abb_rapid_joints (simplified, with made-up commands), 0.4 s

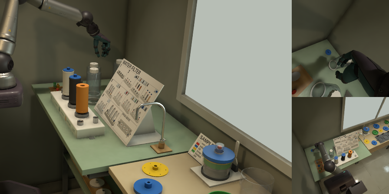R joints -52 32 -52 89 41 38 -32, 613 155 219, 0 -8 -100, 96 29 -2, 19, tips 16 32 123, 23 66 125, 6 67 124, -10 40 64, -21 39 58. Torso joints 625. Base. Camera -124 -1733 744, 46 82 -35, 89 -46 8
MoveAbsJ [-52.1,31.9,-52.5,88.9,40.7,38.2,-31.6], v10, fine, tool0;
g_MoveTo 19.2;
Set_thumb [15.7,32.2,122.7];
Set_index [23.4,65.5,124.7];
Set_middle [6.2,67.2,123.9];
Set_ring [-9.6,40.4,64.2];
Set_little [-21.3,39.1,58.0];
Set_torso [625.3];
Set_base [0.0,0.0,0.0];

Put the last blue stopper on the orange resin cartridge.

MoveAbsJ [-52.2,32.1,-52.4,88.7,40.9,37.8,-31.3], v10, fine, tool0;
g_MoveTo 30.0;
Set_thumb [14.9,25.0,124.4];
Set_index [23.5,68.9,125.5];
Set_middle [6.3,69.6,125.2];
Set_ring [-9.7,40.5,65.6];
Set_little [-21.3,39.0,59.3];
Set_base [0.1,-0.2,0.0];
